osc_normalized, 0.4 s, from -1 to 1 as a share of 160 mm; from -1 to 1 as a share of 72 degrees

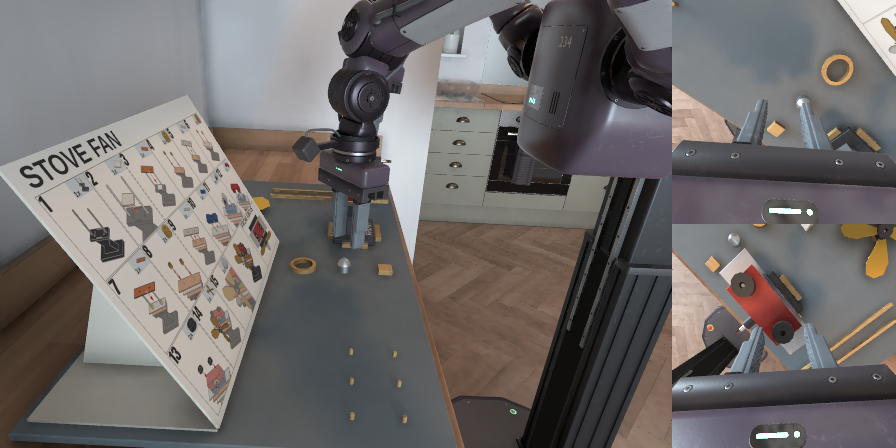R 456 -39 218, 14 19 -97, 80 -60 0, 44. L 477 189 100, 1 0 -100, 59 -81 0, 36. Base. Camera 499 789 381, -1 -91 -40, -100 -2 5

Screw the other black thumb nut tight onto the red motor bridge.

[0.008, 0.006, -0.008, -0.077, 0.020, 0.563, 0.19, 0.000, 0.002, 0.000, 0.000, 0.000, 0.000, 0.34, 0.000, 0.000, 0.000]
